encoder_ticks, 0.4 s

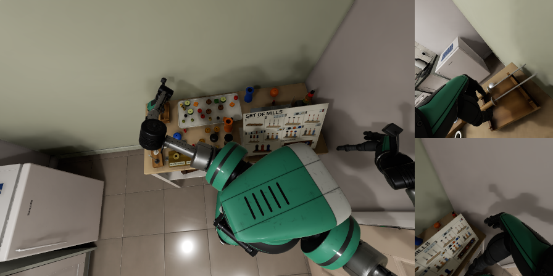R joints 23 133 38 129 130 -65 99, 328 -108 439, 16 52 -84, 87 -47 -13, 96, tips 15 -12 123, 21 106 124, 4 106 125, -13 107 122, -28 104 102. L joints 51 119 -80 89 76 -75 111, 118 760 84, -4 -4 -100, 67 -74 0, 22, tips 15 -21 125, 15 -73 126, 6 -44 74, -9 -40 66, -21 -39 60. Torso joints 275. Base. Camera -104 110 1070, 24 28 -93, 59 -80 -9
2314,3566,2480,3519,3531,1309,3174,96,15,-12,123,21,106,124,4,106,125,-13,107,122,-28,104,102,2624,3407,1143,3059,2913,1197,3313,22,15,-21,125,15,-73,126,6,-44,74,-9,-40,66,-21,-39,60,275,0,0,2048

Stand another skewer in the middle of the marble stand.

2313,3567,2481,3519,3531,1309,3174,96,15,-12,123,21,106,124,4,106,125,-13,107,122,-28,104,102,2620,3388,1113,3050,2908,1227,3331,14,15,-26,124,15,-67,126,6,-44,74,-10,-40,66,-21,-39,59,275,0,0,2048
